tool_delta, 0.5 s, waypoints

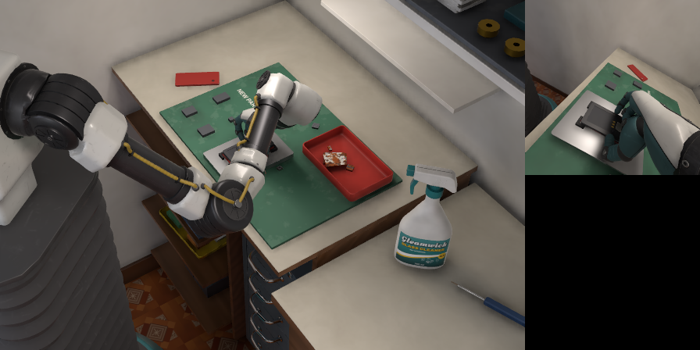R -42 1248 1253, -20 97 -11, -58 -3 82, 27, tips 15 19 107, 16 76 108, 6 45 63, -10 43 56, -22 42 51. Base. Camera 2172, -1 73 68, 100 1 0

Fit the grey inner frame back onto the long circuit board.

R500500500500499500506t499496503i499504502m500499504r500499502l500499501 B500500500
